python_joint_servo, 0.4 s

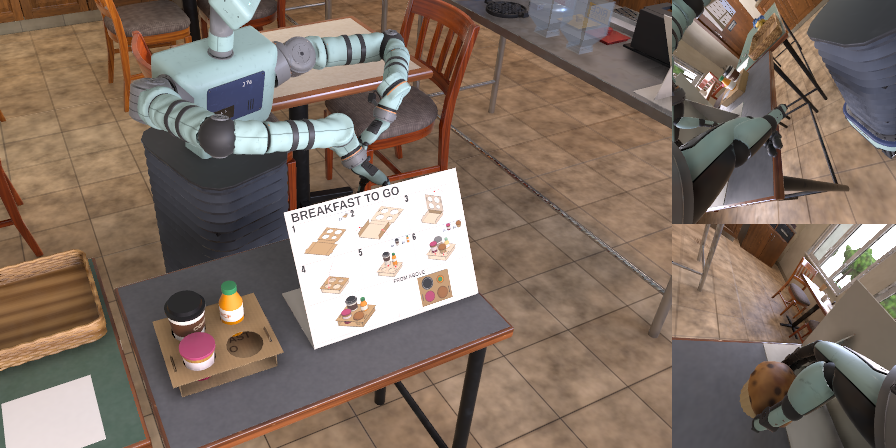R joints 107 28 -85 83 -137 72 -133, 586 82 904, 0 0 -100, 94 35 0, 68, tips 13 -3 105, 18 77 106, 4 79 105. L joints 46 86 -34 124 126 -74 -16, 406 245 882, -1 10 -99, -14 99 10, 0, tips 54 -81 67, 19 -56 81, 4 -58 86. Torso joints 174. Base. Camera 1526 -914 1853, -59 54 -60, 67 74 1
right.servo_j([1.860, 0.485, -1.491, 1.441, -2.383, 1.254, -2.317])
right.gripper.move(0.068)
right.move_thumb(0.013, -0.003, 0.105)
right.move_index(0.018, 0.077, 0.106)
right.move_middle(0.004, 0.079, 0.105)
left.servo_j([0.804, 1.498, -0.586, 2.169, 2.205, -1.299, -0.282])
left.gripper.move(0.000)
left.move_thumb(0.054, -0.081, 0.067)
left.move_index(0.019, -0.056, 0.081)
left.move_middle(0.004, -0.058, 0.086)
torso.move(0.174)
base.move(0.000, 0.000, 0.000)

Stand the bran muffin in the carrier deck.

right.servo_j([1.960, 0.723, -1.511, 1.746, -2.404, 1.459, -2.130])
right.gripper.move(0.052)
right.move_thumb(0.013, 0.005, 0.106)
right.move_index(0.018, 0.071, 0.106)
right.move_middle(0.004, 0.078, 0.105)
left.servo_j([0.804, 1.499, -0.585, 2.168, 2.205, -1.299, -0.283])
left.move_thumb(0.054, -0.081, 0.066)
left.move_index(0.019, -0.055, 0.081)
